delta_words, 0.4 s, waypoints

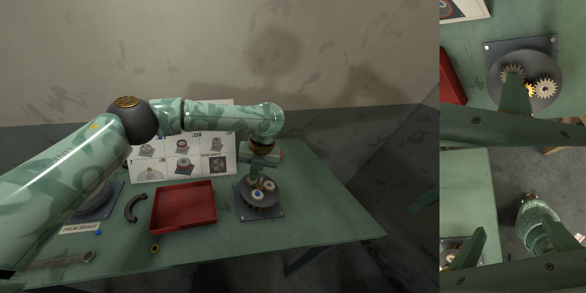R 376 258 90, 1 100 0, 27 -1 -96, 83. L 111 386 313, -1 100 1, 97 1 -23, 0. Base. Camera 484, 0 64 77, 100 0 0

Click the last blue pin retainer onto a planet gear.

R left 80 down 30 away 30 ccw 13 close 54 L left 60 up 40 away 10 tipnear 1 tipright 1 B500500500
